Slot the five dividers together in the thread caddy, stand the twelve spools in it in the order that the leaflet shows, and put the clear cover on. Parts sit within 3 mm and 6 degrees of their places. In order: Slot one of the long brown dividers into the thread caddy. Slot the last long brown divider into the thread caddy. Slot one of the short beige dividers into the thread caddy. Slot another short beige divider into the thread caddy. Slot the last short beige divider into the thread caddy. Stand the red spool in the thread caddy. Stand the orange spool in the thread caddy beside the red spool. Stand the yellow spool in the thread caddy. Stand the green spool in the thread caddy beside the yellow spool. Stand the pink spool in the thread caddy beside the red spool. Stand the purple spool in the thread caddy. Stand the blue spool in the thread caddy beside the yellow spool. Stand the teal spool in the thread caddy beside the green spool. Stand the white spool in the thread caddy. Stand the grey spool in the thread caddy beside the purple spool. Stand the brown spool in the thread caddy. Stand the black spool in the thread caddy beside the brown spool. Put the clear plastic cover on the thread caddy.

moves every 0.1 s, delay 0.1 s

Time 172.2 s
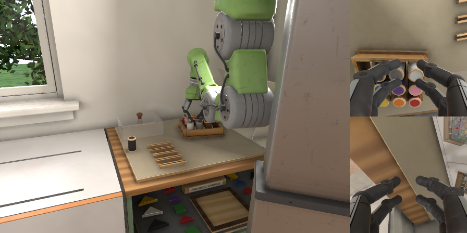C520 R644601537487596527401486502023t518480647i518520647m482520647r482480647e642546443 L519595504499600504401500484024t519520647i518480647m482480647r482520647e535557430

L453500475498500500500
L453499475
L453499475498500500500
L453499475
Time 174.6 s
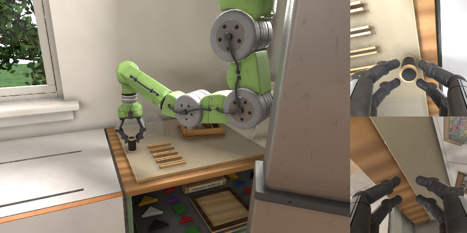C520 R644601537487596526401486502023t518480647i518520647m482520647r482480647e642546443 L457604474500600500401500483028t519522647i518478647m482478647r482522647e515556424

hold
hold
L501500499t500495500i500506500m500505500r500495500
hold
Lt500495500i500506500m500505500r500495500
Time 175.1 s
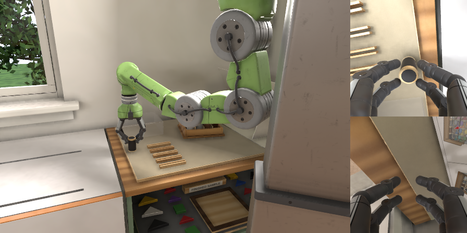C520 R644601537487596526401486502023t518480647i518520647m482520647r482480647e642546443 L458605474500600500401500483023t519519647i518480647m482480647r482520647e515557424

L500499499t500495500i500506500m500505500r500495500
Lt500495500i500506500m500505500r500495500
Lt500495500i500506500m500505500r500495500
Lt499500500i500501499m500505500r500495500
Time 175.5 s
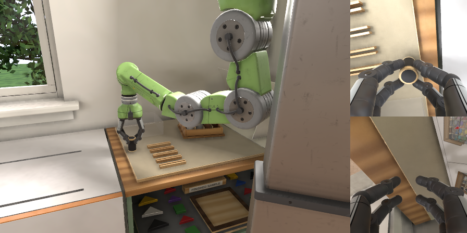C520 R644601537487596526401486502023t518480647i518520647m482520647r482480647e642546443 L457605474500600500401500483013t519514647i518486648m482486647r482514647e515557424

Lt500497499i500506498m500504499r500496499
Lt500496498i500507497m500504498r500496498
L501498499t500495498
L502491499i500506498
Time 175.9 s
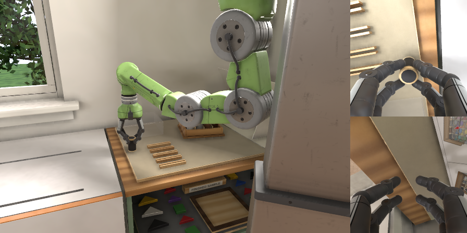C520 R644601537487596526401486502023t518480647i518520647m482520647r482480647e642546444 L457605474500600500401500483011t519514647i518487647m482487647r482513647e515557424

L504483500m500504498r500496498
L512473504501500501500
L523468509502500501500
L534470514502500501500
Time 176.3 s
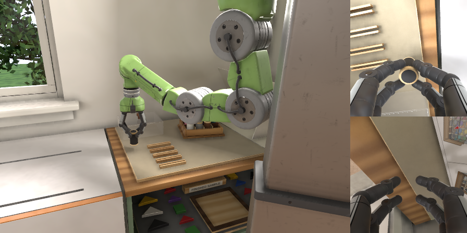C520 R644601537487596526401486502023t518480647i518520647m482520647r482480647e642546443 L461597475499600501401499483011t519514647i518487647m482487646r482513646e516554424

Re500498501 L542476517503500501500e517499499
L547483520503500500500
L548488521503500500500
L548492522
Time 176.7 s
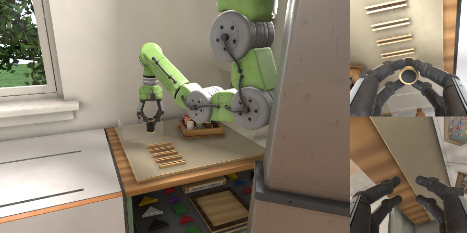C520 R644601537487596526401486502023t518480647i518520647m482520647r482480647e642546443 L478588483497600505401498483011t519514647i518487647m482487646r482513646e523553423

L549495523502501499500
L549497523
L549498522501500499500
L549497522
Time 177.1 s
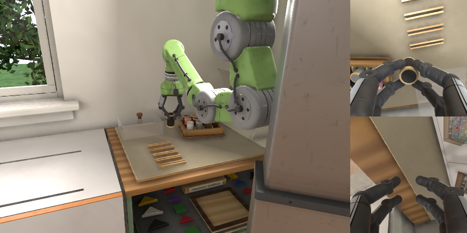C520 R644601537487596526401486502023t518480647i518520647m482520647r482480647e642545443 L499586493497600507401498484011t519514647i518487647m482487646r482513646e529554423

L549496521
L549495521
L549496520500500498500
L549497520498500498500
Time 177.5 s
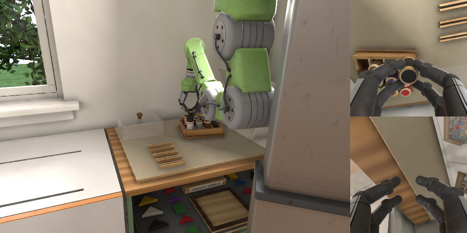C520 R644601537487596527401486502023t518480647i518520647m482520647r482480647e642546443 L519585502497600507401498483011t519514647i518487647m482487646r482513646e534554428

L549497521
Re500500501 L546499520497500499500e512489523
Re500501501 L541501518496500498500e512486522
Re500501501 L531503513e509490516
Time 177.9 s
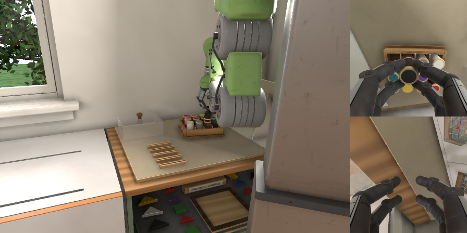C520 R644601537487596527401486502023t518480647i518520647m482520647r482480647e642546443 L539584511498600502401499483011t519514647i518487647m482487646r482513646e539551436

L520506507499500499500e506498511
L509504502e503501506
Le500501503
hold
